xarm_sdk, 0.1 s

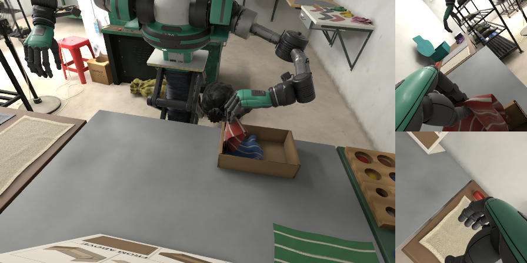R 444 -324 1012, 10 2 -99, 97 24 10, 60, tips 15 9 125, 21 85 125, 4 84 126, -13 85 122, -28 87 109. L 474 297 944, 2 -41 -91, 0 91 -41, 0, tips 14 -38 126, 22 -51 126, 4 -51 125, -12 -47 122, -27 -49 109. Base. Camera 1057 269 1357, -76 -10 -65, -18 98 5
right.set_servo_cartesian([444.4, -323.8, 1012.4, 174.2, 0.2, 103.8])
right.set_gripper_position(534)
right.move_thumb(15.0, 8.9, 124.5)
right.move_index(20.8, 84.6, 124.9)
right.move_middle(3.6, 83.9, 125.8)
right.move_ring(-12.5, 84.7, 121.7)
right.move_little(-27.7, 87.2, 109.1)
left.set_servo_cartesian([473.9, 297.1, 944.3, -155.7, 0.7, -179.4])
left.set_gripper_position(0)
left.move_thumb(14.2, -37.6, 125.6)
left.move_index(21.6, -51.0, 125.8)
left.move_middle(4.1, -51.0, 125.1)
left.move_ring(-12.5, -47.2, 121.9)
left.move_little(-27.2, -49.0, 109.1)
base.move(0.0, 0.0, 0.0)

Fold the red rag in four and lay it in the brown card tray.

right.set_servo_cartesian([444.8, -323.9, 1012.4, 174.2, 0.2, 103.8])
right.move_little(-28.0, 87.9, 109.0)
left.set_servo_cartesian([473.8, 304.3, 936.5, -155.7, 0.7, -179.4])
left.move_thumb(16.0, -57.7, 118.6)
left.move_index(20.2, -41.0, 121.7)
left.move_middle(4.4, -46.8, 122.9)
left.move_little(-27.1, -49.0, 109.1)
base.move(0.0, -0.1, 0.0)
